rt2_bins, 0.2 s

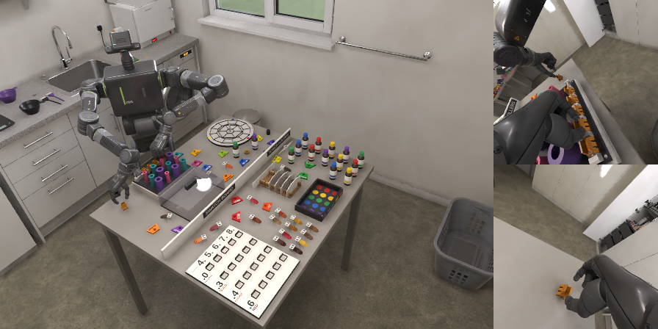R 637 -135 60, 0 -1 -100, 46 -89 1, 19, tips 15 23 124, 15 71 125, 6 43 74, -10 40 66, -21 39 60. L 399 67 83, 0 -2 -100, -64 76 -1, 5, tips 15 -31 124, 16 -57 125, 6 -45 63, -10 -43 56, -22 -42 51. Base. Camera 2069 181 1313, -76 16 -63, 25 97 -6

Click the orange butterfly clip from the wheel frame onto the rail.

0 129 128 127 128 128 128 205 128 128 128 128 128 128 128 128 128 128 128 128 128 128 128 129 128 137 128 128 128 255 128 128 128 128 128 128 128 128 128 128 128 128 128 128 128 128 128 128
